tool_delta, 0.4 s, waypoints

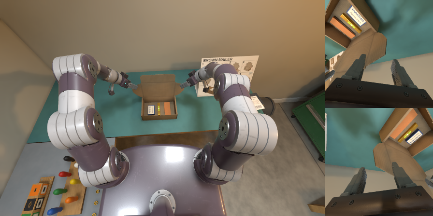R 152 642 564, -45 83 33, -68 -8 -73, 65. L -198 637 548, 42 83 38, -73 6 68, 65. Base. Head -2 60. Camera 1625, 0 86 50, 100 0 0

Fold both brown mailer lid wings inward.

R492501501499499493500 L501500500500500500500 B500500500 E500499
